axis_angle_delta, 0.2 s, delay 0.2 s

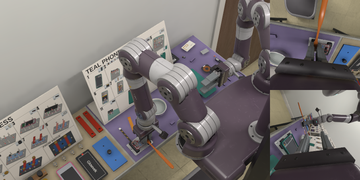R 272 -93 134, 0 100 -1, 1 1 100, 40. L 285 217 36, 1 0 -100, 0 100 0, 12. Base. Camera -296 679 1401, 48 -35 -81, -63 -77 -4

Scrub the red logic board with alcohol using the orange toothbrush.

right position: 0.0 0.0 0.0
left position: 1.0 0.4 -0.2; rotation: -0.08 0.89 0.44 0.2; gripper: 0.0
base: 0.0 0.0 0.0
